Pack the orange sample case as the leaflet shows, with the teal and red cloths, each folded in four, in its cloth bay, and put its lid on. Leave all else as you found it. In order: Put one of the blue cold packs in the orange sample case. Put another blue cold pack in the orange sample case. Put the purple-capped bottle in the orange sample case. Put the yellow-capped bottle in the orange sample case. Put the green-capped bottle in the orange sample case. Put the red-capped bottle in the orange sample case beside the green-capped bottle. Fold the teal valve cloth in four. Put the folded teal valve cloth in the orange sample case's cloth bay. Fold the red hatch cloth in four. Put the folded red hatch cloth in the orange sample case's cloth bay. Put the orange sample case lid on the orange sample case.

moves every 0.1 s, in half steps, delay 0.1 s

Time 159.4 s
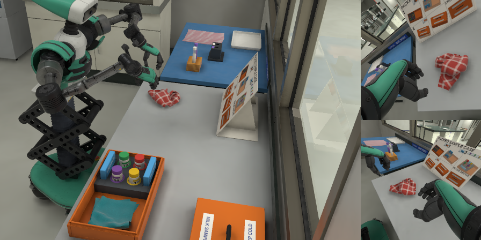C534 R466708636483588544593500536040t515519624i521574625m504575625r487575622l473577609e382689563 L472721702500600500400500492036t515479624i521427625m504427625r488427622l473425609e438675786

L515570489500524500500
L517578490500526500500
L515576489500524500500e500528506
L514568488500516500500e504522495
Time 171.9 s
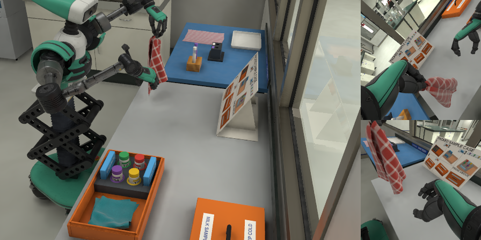C534 R467708635483588544593500536040t515519624i521574625m504575625r487575622l473577609e382689563 L477669688500600500417500556000t514461626i521449626m504449626r487453621l473451609e439658776

hold
hold
R501502507503502499500t500498500i500502500m500502500r500502500l500502500 L506498500500498500500
R505506515507504499500 L516498503500496500500
R510514528513506499500 L533498503500490500500
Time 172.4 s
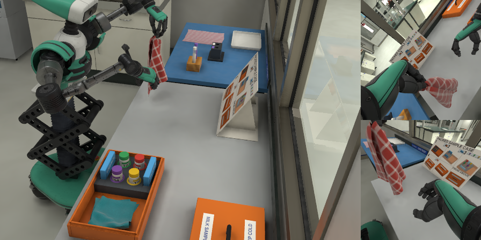C534 R467708637484587546594499535043t515518624i521576625m504576625r487577622l473578609e382689563 L479669688500600500416500554000t514461626i521449626m504449626r487453621l473451609e439658776

R516520539518510499500 L546498504500486500500
R519526552524514499500 L559498503500482500500
R522530561529516499500 L568498505501480498500
R525532565529516499500 L568502505501480498500e509492473
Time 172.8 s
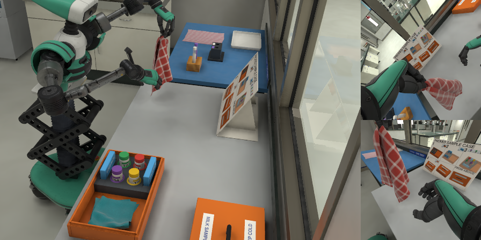C534 R471713648489578561597494525044t515518624i521576625m504577625r487577622l473579609e385693564 L491668689499600501410499544000t514461626i521449626m504449626r487453621l473451609e441657771

R525532565529516499500 L563506505500482500500e507496479
R522526557527516498500 L548514505498486499500e505500487
R516522548522514499500 L533526503499490497500
R509516534516510498500 L515534500501494498500
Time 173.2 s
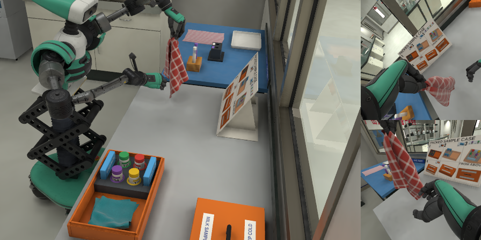C534 R476719660497565576599489513044t515518624i521576625m504577625r487577622l473579609e389698566 L502672690499600500406499534000t514461626i521449626m504449626r487453621l473451609e442657768

R506510522509506499500 L500536496
R502504510504502500500 L486532492
L477524488
L470516483
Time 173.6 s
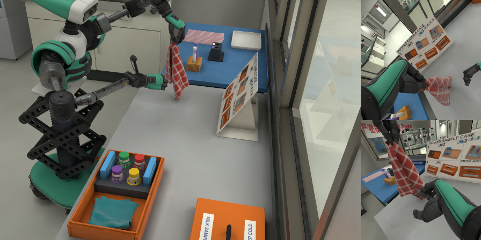C534 R477720664499562578599489510044t515518624i521576625m504577625r487577622l473579609e390699566 L500679688500600501406500533000t514461626i521449626m504449626r487453621l473451609e443660769

L465510481
L463506480
L463504480
L467504481
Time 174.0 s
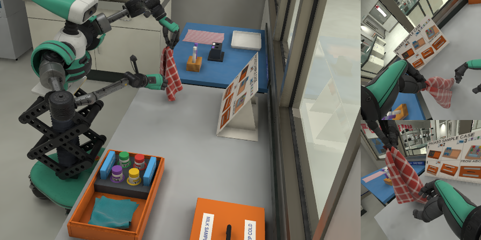C534 R477720663499562578599489510044t515518624i521576625m504577625r487577622l473579609e390699566 L493680685500600501406500533000t514461626i521449626m504449626r487453621l473451609e443660769

L472504484
L479502489
L488500493
L494500498
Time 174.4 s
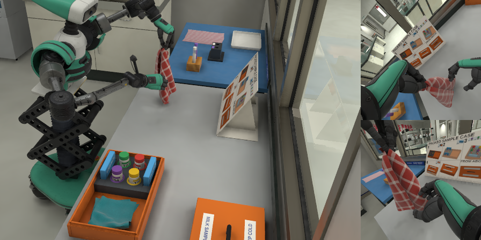C534 R477720663499562578599489510044t515518624i521576625m504577625r487577622l473579609e390699566 L488681682500600501406500533000t514461626i521449626m504449626r487453621l473451609e443659768

L498500499
hold
hold
hold
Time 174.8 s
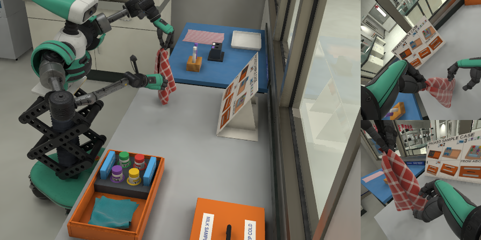C534 R477720663499562578599489510044t515518624i521576625m504577625r487577622l473579609e390699566 L488681681500600501406500533000t514461626i521449626m504449626r487453621l473451609e443659768

hold
hold
hold
hold
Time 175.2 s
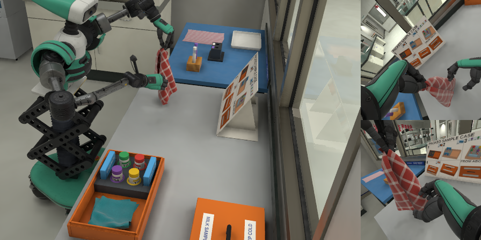C534 R477720663499562578599489510044t515518624i521576625m504577625r487577622l473579609e390699566 L488681681500600501406500533000t514461626i521449626m504449626r487453621l473451609e443659768

hold
hold
hold
hold
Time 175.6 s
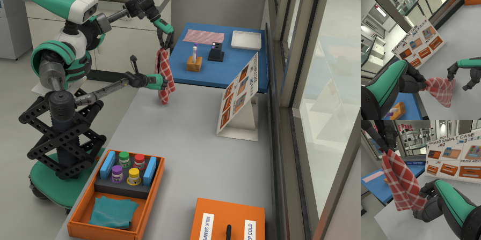C534 R477720663499562578599489510044t515518624i521576625m504577625r487577622l473579609e390699566 L488681681500600501406500533000t514461626i521449626m504449626r487453621l473451609e443659768

hold
hold
hold
hold
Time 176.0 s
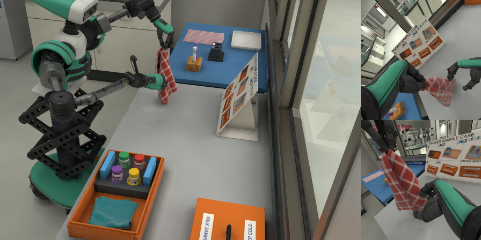C534 R477720663499562578599489510044t515518624i521576625m504577625r487577622l473579609e390699566 L488681681500600501406500533000t514461626i521449626m504449626r487453621l473451609e443659768

hold
hold
hold
hold
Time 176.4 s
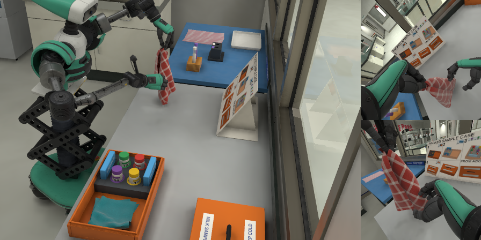C534 R477720663499562578599489510044t515518624i521576625m504577625r487577622l473579609e390699566 L488681681500600501406500533000t514461626i521449626m504449626r487453621l473451609e443659768

hold
hold
hold
hold
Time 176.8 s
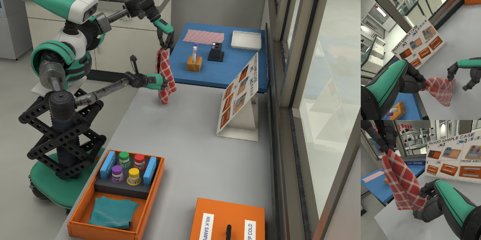C534 R477720663499562578599489510044t515518624i521576625m504577625r487577622l473579609e390699566 L488681681500600501406500533000t514461626i521449626m504449626r487453621l473451609e443659768

hold
hold
hold
hold
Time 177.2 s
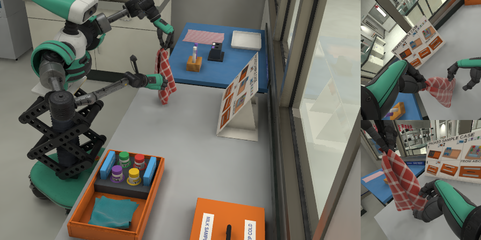C534 R477720663499562578599489510044t515518624i521576625m504577625r487577622l473579609e390699566 L488681681500600501406500533000t514461626i521449626m504449626r487453621l473451609e443659768

hold
hold
hold
hold
